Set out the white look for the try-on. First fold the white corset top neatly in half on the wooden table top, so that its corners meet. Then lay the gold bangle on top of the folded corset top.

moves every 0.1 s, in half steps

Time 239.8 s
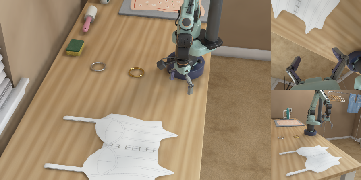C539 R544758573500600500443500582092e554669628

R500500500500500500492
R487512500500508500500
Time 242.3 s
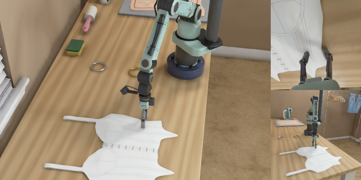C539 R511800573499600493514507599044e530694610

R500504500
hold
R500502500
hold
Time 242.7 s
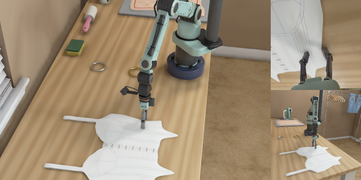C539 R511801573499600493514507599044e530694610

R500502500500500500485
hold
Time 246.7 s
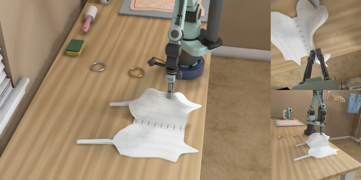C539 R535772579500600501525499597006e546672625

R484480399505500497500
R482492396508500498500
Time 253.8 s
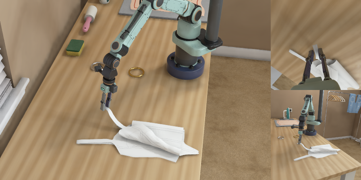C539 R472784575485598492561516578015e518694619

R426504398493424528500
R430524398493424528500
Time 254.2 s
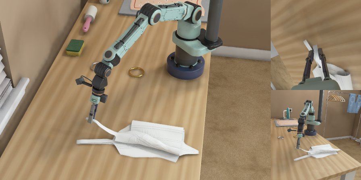C539 R461786559476595480521525595014e515708612

R454560429496446520500
R468560451495462513500
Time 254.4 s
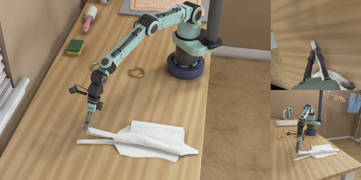C539 R457791552474593475503527596002e513718611

R479550470497476508527
R489532485
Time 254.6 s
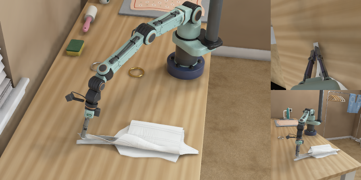C539 R455794550474592472495527596002e511726610

R495514494
hold
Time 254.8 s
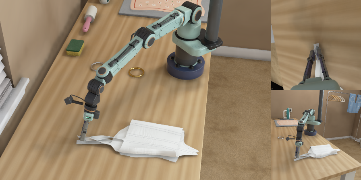C539 R454797548474592471492528596014e511729611

hold
R500500500
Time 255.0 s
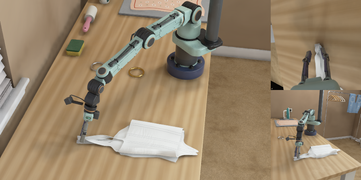C539 R454797548474592471492528596030e511729611

hold
hold
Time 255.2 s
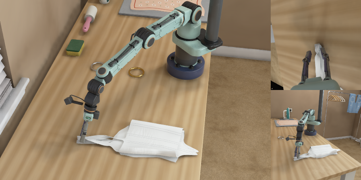C539 R454797548474592471492528596030e511729611

hold
hold
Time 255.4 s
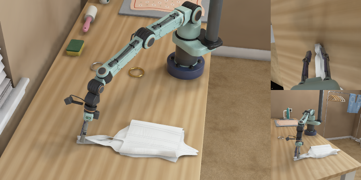C539 R454797548474592471492528596030e511729611

R505472506500500500503
R512448516500500500506
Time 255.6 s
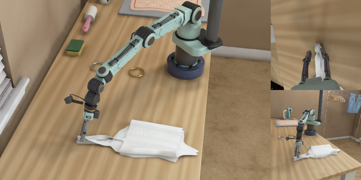C539 R454795549474592471492528596030e511728611

R525430544503502496500
R539430574505504496500
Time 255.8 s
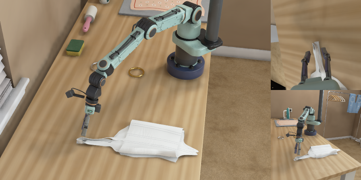C539 R456789552474592472492527596035e512719611

R554446607507506492500e541352527
R568470632510506489500
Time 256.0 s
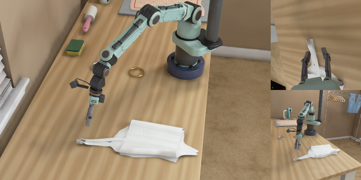C539 R460785561475593474494526596035e515707613

R574490649513508485500
R578500658513508485500
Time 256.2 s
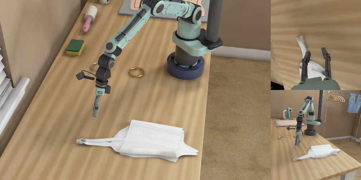C539 R466784573478595477497523597035e518697616

R577504660513508485500
R579506660513508485500
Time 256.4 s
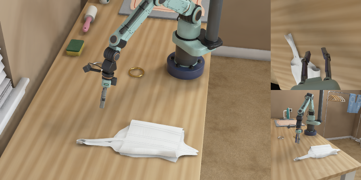C539 R472784586481596481500520598035e521689620

R577506660515508484500
R579506660515508484500
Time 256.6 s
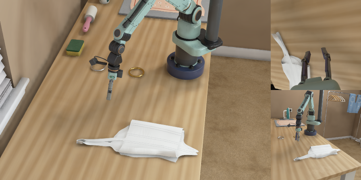C539 R478784598485598485503516599035e523684624

R578506658515508484500
R578506658515508484500e516460543
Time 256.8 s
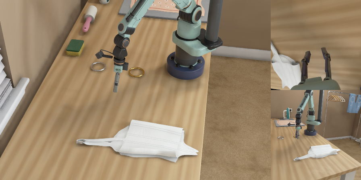C539 R484785611488599489506512599036e524679629

R575506657513508485500
R574506655513508485500
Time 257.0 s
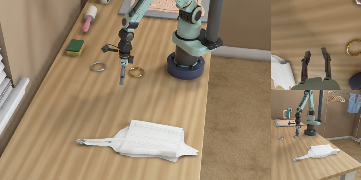C539 R489785621491599491507509599035e526676632

R569504642513508485500
R563504625512506488500
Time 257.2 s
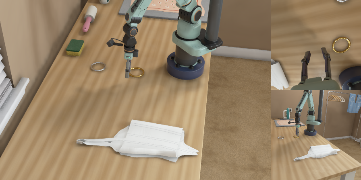C539 R494786633495600495510506599035e526674636

R552504602508506489500
R539504579507504492500
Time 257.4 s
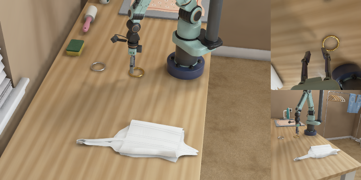C539 R500786644498600498512502599035e525673639

R526502552
hold
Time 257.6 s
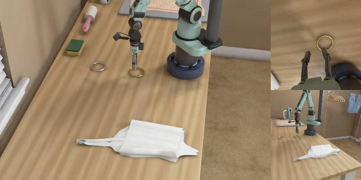C539 R502786648499600499513501599035e525673641

hold
R502500504
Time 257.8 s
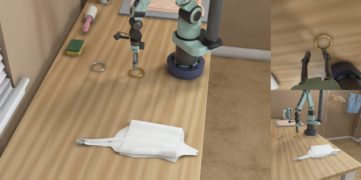C539 R502786648500600500513500599035e525672641

hold
hold
R500522500
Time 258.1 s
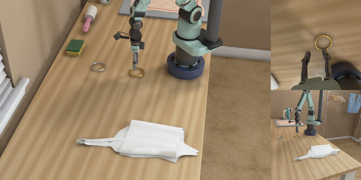C539 R502786649500600500513500599035e525672641

R499542498
R499562498
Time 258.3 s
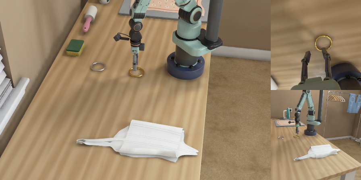C539 R502789649500600500513500599035e522675640

R499566498
R500560500
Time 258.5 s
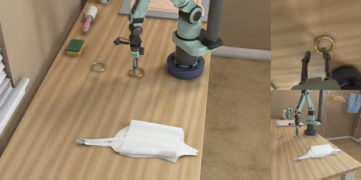C539 R502793648500600500513500599035e518679637

R500546500
R500528500
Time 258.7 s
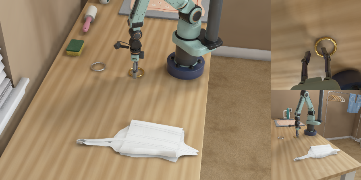C539 R502798648500600500513500599036e514683635

hold
hold
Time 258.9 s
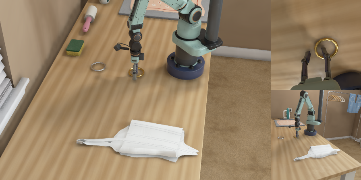C539 R502800648500600500513500599036e513685634

R500500500500500500464
hold
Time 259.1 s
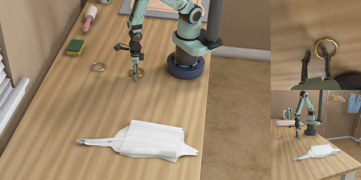C539 R502800648500600500513500599036e513685634

hold
hold
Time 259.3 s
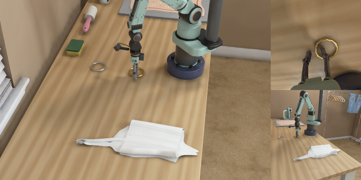C539 R502800648500600500513500599023e513685634

hold
hold
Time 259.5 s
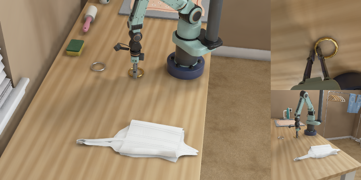C539 R502800648500600500513500599009e513685635

hold
hold
R501476493
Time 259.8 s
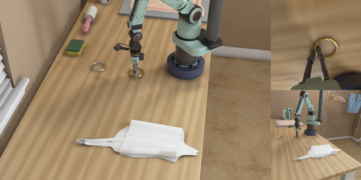C539 R502800648500600500513500599008e513685634

R502448481
R505418454
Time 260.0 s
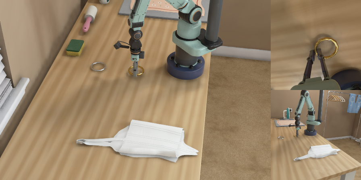C539 R502797647500600500513500599008e516682635

R510408422
R514426388
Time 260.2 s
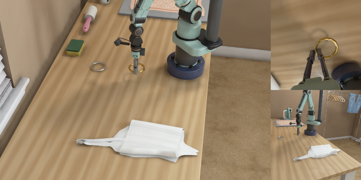C539 R503788640500600500513500599008e523675637

R519456361
R522480344
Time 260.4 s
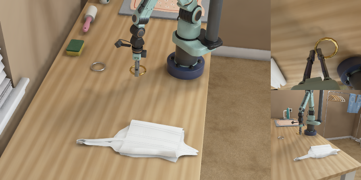C539 R504785632500600500513500599008e530672636

R522494335e538516440
R523498332
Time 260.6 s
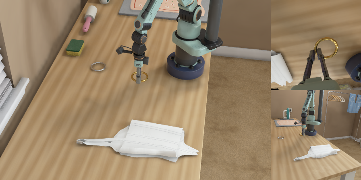C539 R506784615500600500513500599008e533673631

R523500332
R523500332
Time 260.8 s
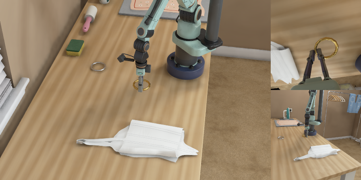C539 R508784602500600500513500599008e535675626

R523500332
R523500332
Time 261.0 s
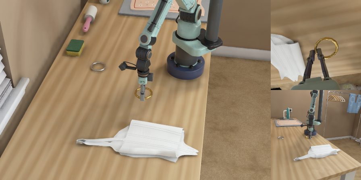C539 R510784588500600500513500599008e536679621

R523500332
R523500332
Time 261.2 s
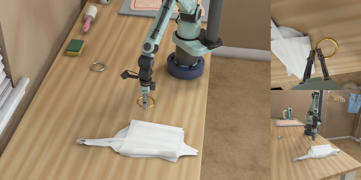C539 R512784575500600500513500599008e537683616

R522500335
R521512342
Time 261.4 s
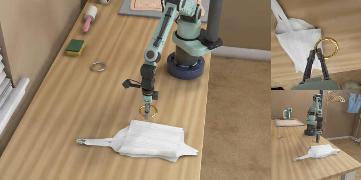C539 R514784561500600500513500599008e537689610

R519526356
R516546387
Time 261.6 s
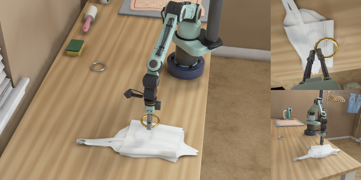C539 R516786550500600500513500599008e537698605

R510558418
R505558449
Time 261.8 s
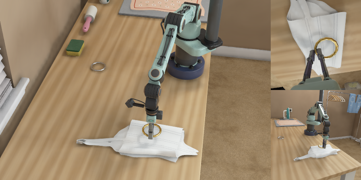C539 R517791544500600500513500599008e537707600

R502548471498500501515
R500532485
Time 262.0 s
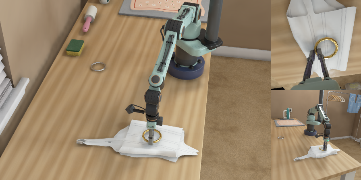C539 R517795541500600500513500599011e537712598

R499516494500500500500
hold
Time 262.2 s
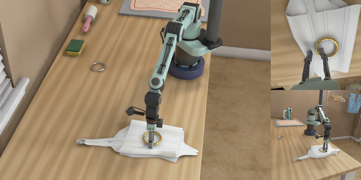C539 R517796541500600500513500599024e537715598

hold
R500500500
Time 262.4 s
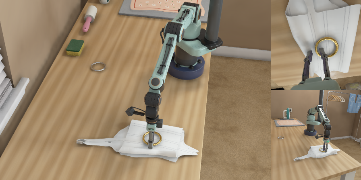C539 R517796541500600500513500599024e537715598

hold
hold
R500476500
